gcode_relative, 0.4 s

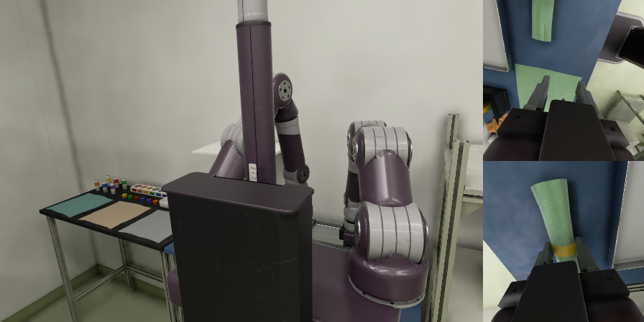R 459 -54 852, 0 0 -100, 100 -1 0, 46. L 382 107 949, 6 0 -100, -100 0 -6, 53. Base. Camera -503 -240 1480, 82 51 -27, 51 -86 -6

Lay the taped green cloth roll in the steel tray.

T1 G91 G1 X0.0 Y-0.4 Z-10.1
